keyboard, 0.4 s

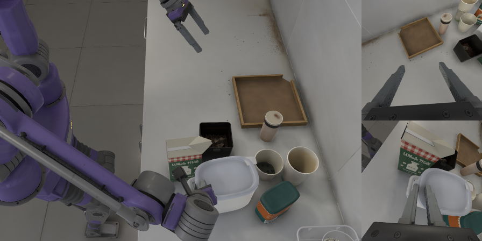R 42 783 337, 7 77 64, 91 -31 27, 15. L 62 675 794, 59 79 -18, -30 0 -95, 80. Camera 917, -1 82 57, 100 1 0

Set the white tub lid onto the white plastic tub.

R> f2 x5
